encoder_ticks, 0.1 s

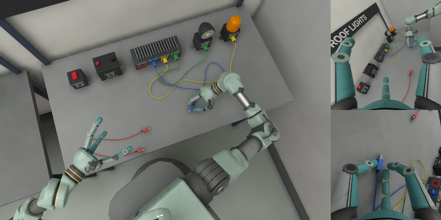R joints -23 60 25 98 139 -102 19, 320 -433 31, 19 68 -71, 96 1 27, 20, tips 0 -30 147, 10 6 147, -10 6 147. L joints 62 35 -43 143 -129 62 -81, 369 -41 362, 24 -95 -20, -97 -24 -1, 142, tips 0 82 147, 71 -41 147, -71 -41 147. Torso joints 405. Base. Camera 171 -110 1129, 19 -17 -97, -63 -78 2
1785,2729,2338,3161,3626,886,2260,20,0,-30,147,10,6,147,-10,6,147,2752,2444,1561,3674,580,2755,1122,142,0,82,147,71,-41,147,-71,-41,147,405,0,0,2048

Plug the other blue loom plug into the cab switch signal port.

1789,2718,2330,3155,3615,889,2251,20,0,-30,147,11,6,147,-10,5,147,2752,2444,1561,3674,580,2755,1122,142,0,82,147,71,-41,147,-71,-41,147,405,0,0,2048
